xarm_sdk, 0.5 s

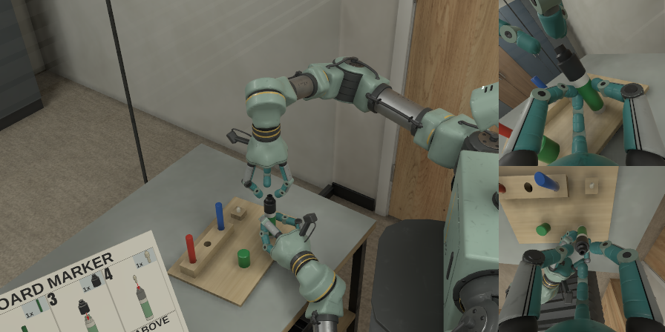R 485 -192 156, 0 1 -100, -73 -68 -1, 31, tips 0 -23 146, 22 9 146, -20 13 146. L 484 -181 66, 66 -75 -3, -75 -66 0, 18, tips 0 24 145, 7 -11 142, -6 -11 141. Base. Camera 230 768 995, 23 -76 -61, -97 -26 -5
right.set_servo_cartesian([485.3, -192.1, 156.4, -179.6, 0.2, -47.1])
right.set_gripper_position(187)
right.move_thumb(0.0, -23.0, 146.2)
right.move_index(22.4, 9.1, 146.3)
right.move_middle(-19.6, 13.2, 146.3)
left.set_servo_cartesian([483.8, -181.3, 66.0, 175.3, -88.2, -44.3])
left.set_gripper_position(105)
left.move_thumb(0.0, 24.4, 145.4)
left.move_index(6.9, -11.2, 141.6)
left.move_middle(-5.8, -11.4, 141.5)
base.move(0.0, 0.0, 0.0)

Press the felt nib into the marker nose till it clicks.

right.set_servo_cartesian([550.9, -227.9, 136.1, -179.9, 0.0, -47.0])
right.set_gripper_position(212)
right.move_thumb(0.0, -25.3, 146.4)
right.move_index(22.7, 12.6, 146.0)
right.move_middle(-21.6, 13.2, 146.3)
left.set_servo_cartesian([484.2, -181.3, 65.6, 175.4, -88.2, -44.3])
left.set_gripper_position(18)
left.move_thumb(0.0, 7.0, 138.2)
left.move_index(-0.5, 0.2, 134.7)
left.move_middle(0.1, 0.3, 135.2)
base.move(-0.1, 0.2, 0.0)
